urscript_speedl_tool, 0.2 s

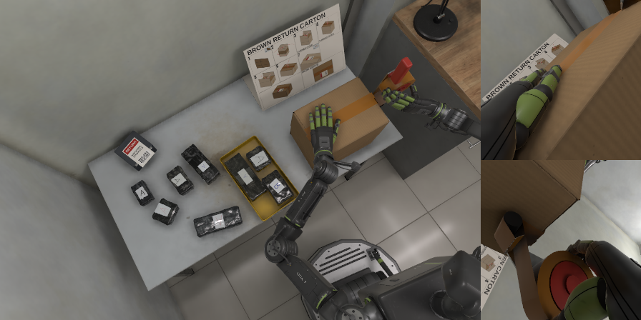R 481 1198 615, -46 -8 88, -86 -17 -47, 96, tips 15 -3 125, 21 111 119, 4 113 121, -12 110 120, -28 108 100. L 229 1307 480, 3 90 43, -5 43 -90, 32, tips 56 -104 73, 26 -146 94, 4 -156 99, -18 -147 94, -40 -124 84. Base. Camera 1482, -6 96 28, 100 6 0

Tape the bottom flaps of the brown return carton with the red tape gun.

speedl(in_tool([0.009, 0.036, 0.002, 0.00, 0.00, 0.02]), a=5) # right
rq_move(29) # right
set_thumb([0.000, 0.000, 0.000]) # right
set_index([0.000, 0.000, 0.000]) # right
set_middle([0.000, 0.000, 0.000]) # right
set_ring([0.000, 0.000, 0.000]) # right
set_little([0.000, 0.000, 0.000]) # right
speedl(in_tool([0.000, 0.000, 0.000, 0.00, 0.00, 0.00]), a=5) # left
rq_move(175) # left
set_thumb([-0.005, -0.003, 0.002]) # left
set_index([0.005, -0.004, -0.006]) # left
set_middle([0.001, 0.005, 0.007]) # left
set_ring([0.000, 0.005, 0.007]) # left
set_little([0.000, 0.000, 0.000]) # left
set_base([0.000, 0.000, 0.00])
